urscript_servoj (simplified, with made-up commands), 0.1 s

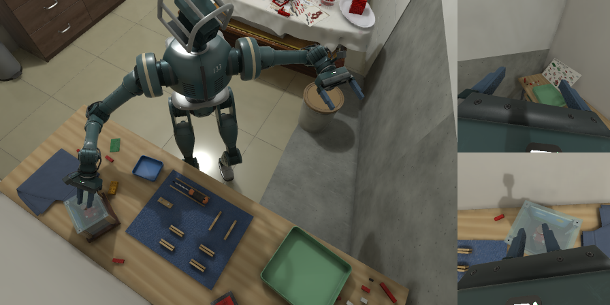R joints -4 56 20 107 -146 77 34, 457 -569 185, 56 -38 -74, -55 -83 1, 34. L joints -14 77 57 128 56 -64 -143, 441 451 523, 98 16 -13, 16 -99 1, 110. Torso joints 411. Base. Camera 965 -102 1308, -47 12 -88, 23 97 1
right: servoj([-0.0635, 0.9711, 0.3491, 1.8607, -2.5431, 1.3451, 0.5977])
right: rq_move(177)
left: servoj([-0.2518, 1.3399, 0.9989, 2.2344, 0.9761, -1.1190, -2.4886])
left: rq_move(0)
set_torso([0.411])
set_base([0.000, 0.000, 0.0000])

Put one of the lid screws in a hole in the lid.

right: servoj([-0.0388, 1.0129, 0.3239, 1.8832, -2.4103, 1.4026, 0.5205])
set_base([0.000, 0.000, 0.0001])
